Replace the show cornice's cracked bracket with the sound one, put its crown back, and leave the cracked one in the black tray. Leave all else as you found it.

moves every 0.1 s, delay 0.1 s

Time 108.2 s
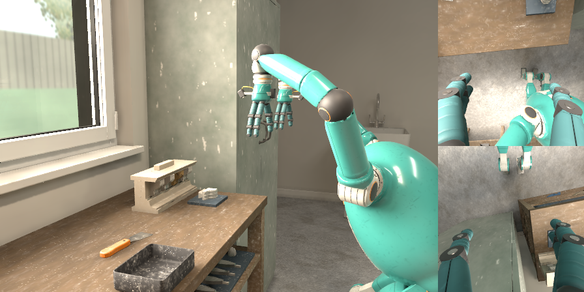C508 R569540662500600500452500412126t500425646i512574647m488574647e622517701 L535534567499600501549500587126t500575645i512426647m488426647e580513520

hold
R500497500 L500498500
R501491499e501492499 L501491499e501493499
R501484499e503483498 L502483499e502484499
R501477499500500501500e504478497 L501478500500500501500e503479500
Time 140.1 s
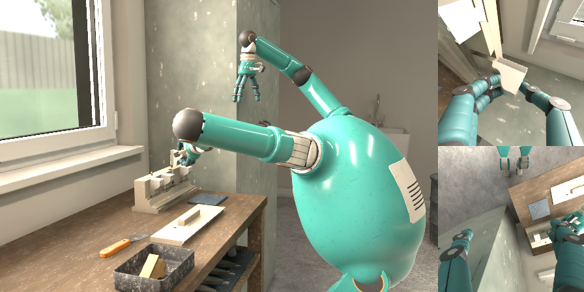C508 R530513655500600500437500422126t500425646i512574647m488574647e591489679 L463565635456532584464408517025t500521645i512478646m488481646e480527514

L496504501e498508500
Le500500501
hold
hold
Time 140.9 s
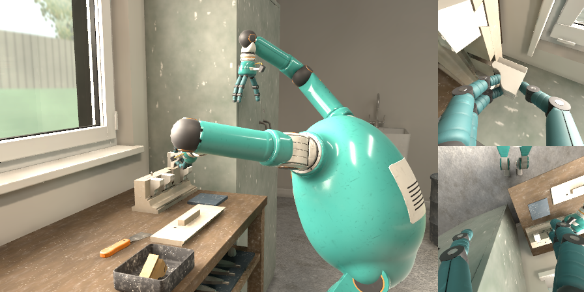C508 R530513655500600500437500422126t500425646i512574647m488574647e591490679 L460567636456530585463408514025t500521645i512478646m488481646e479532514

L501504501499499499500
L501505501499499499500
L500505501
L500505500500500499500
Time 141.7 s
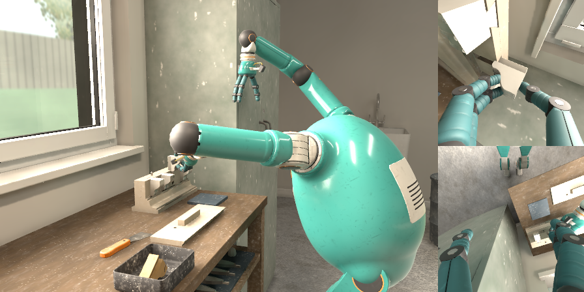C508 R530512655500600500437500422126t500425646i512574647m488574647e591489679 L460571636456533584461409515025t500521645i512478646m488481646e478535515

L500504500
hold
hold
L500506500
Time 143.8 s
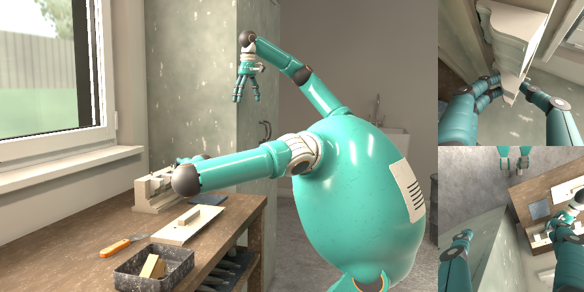C508 R530513655500600500437500422126t500425646i512574647m488574647e591489679 L460585637456532584461409515027t500523645i512477647m488480646e479564513

L499500500t500502500i500496500m500496500
L501500499t500505500i500495500m500493500
L505499494t500505500e503504494
L510498487e506504488
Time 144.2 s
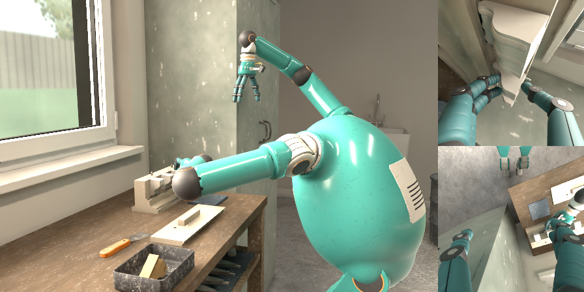C508 R530513655500600500437500422126t500425646i512574647m488574647e591489679 L460585636455532583461409515035t500526645i512473647m488476646e479566513

L513497479498500498500t500501500m500498500e506492482
L514496471494498495500
L512497463489496490500
L508498457484494486500
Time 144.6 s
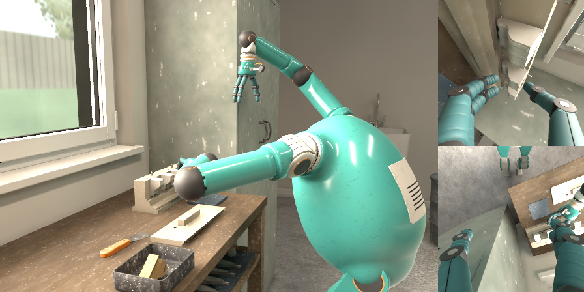C508 R530513655500600499437500422126t500425646i512574647m488574647e591490679 L465585627455538581458411518041t500530645i512471647m488472646e481562505

L507500454481493484500
L507501453481492484500
L507501453481492483500
L507501453481493483500
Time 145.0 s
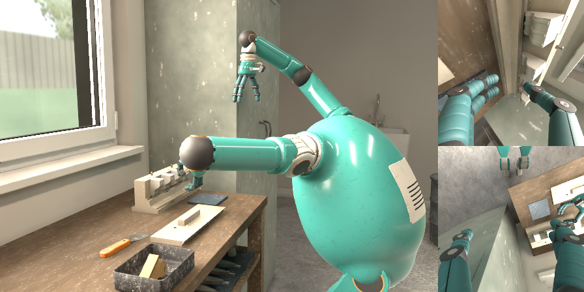C508 R530513655500600499437500422126t500425646i512574647m488574647e591489679 L469585607459566563438429533041t500530645i512471647m488472646e487539496

L507502453481493483500
L507502453481492483500
L506502454481492483500
L506503455481493483500
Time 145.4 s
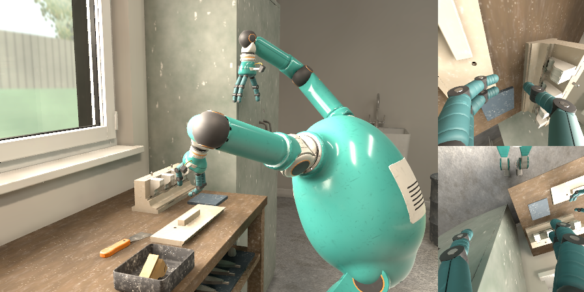C508 R530513655500600499437500422126t500425646i512574647m488574647e591489679 L472587585473589537419458541041t500530645i512471647m488472646e496525490

L506506456481493483500
L505508460483493484500
L504509470487495488500
L502508480491497492500
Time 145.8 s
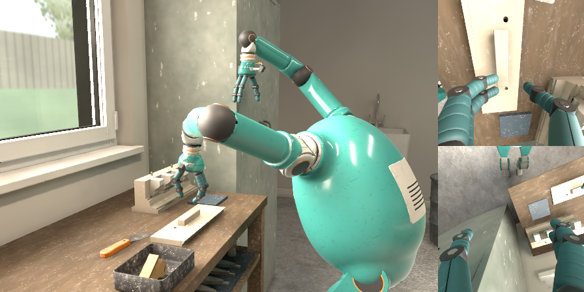C508 R530513655500600499437500422126t500425646i512574647m488574647e591489679 L475589566493599509408490539041t500530645i512471647m488472646e498522489

L501505490495498496500
hold
hold
hold
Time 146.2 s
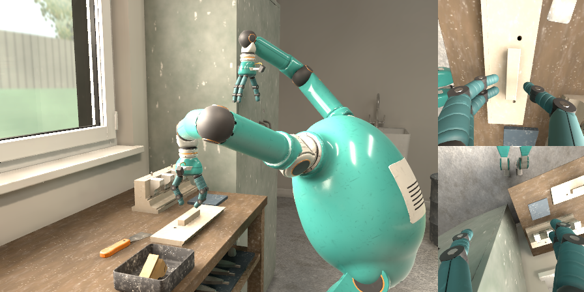C508 R530513655500600500437500422126t500425646i512574647m488574647e591489679 L476592560501600500407500536041t500530645i512471647m488472646e498523489

L500506500t500498500i500502500m500501500
L500513500499501500500t500491498i500507498m500507499
L500518501t500497499i500503499m500502499
L499520501500500501500t500490497i500508498m500508498
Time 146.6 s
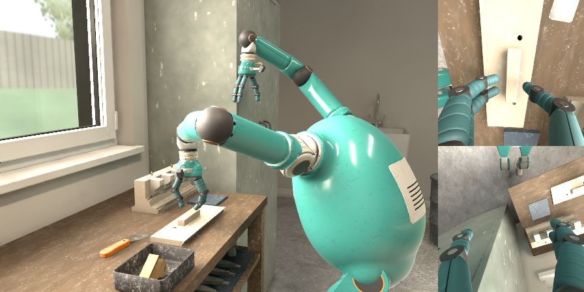C508 R530513655500600500437500422126t500425646i512574647m488574647e591489679 L476594560501600500407501537036t500527645i512473646m488474646e497524490

L500518500t500503501i500498501m500498501
L501514500
L501508500t500506502
L500502500500501500500
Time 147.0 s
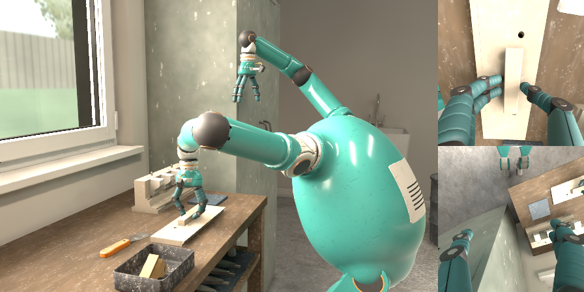C508 R530513655500600500437500422126t500425646i512574647m488574647e591489679 L476602560500600500407500537032t500525645i512475646m488475646e495527490

hold
hold
Lt500496500i500504500m500505500
Lt500495500i500505500
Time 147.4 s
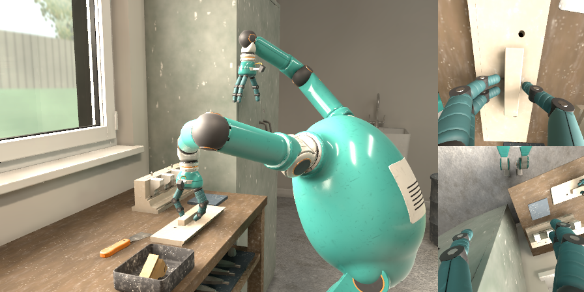C508 R530513655500600500437500422126t500425646i512574647m488574647e591489679 L476602560500600500407500538036t500527645i512474647m488474647e495527490

Lt500495500i500505500m500505500
Lt500495500i500505500m500505500
Lt500499500i500505500m500505500
Lt500501500i500505500m500505500
